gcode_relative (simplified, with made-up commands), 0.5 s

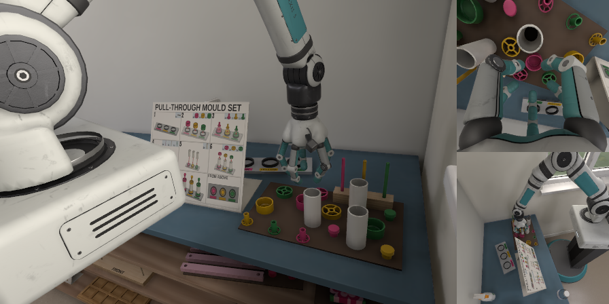R 562 -37 112, 0 0 -100, 27 96 0, 56, tips 0 -36 146, 34 -11 146, 21 29 146, -21 29 146, -34 -11 146. Base. Camera -2 -375 495, 61 67 -42, 68 -72 -13

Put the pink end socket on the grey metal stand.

G91 G1 X-1.3 Y1.7 Z-23.3 A0.4 B-0.3 C0.0 S56.7
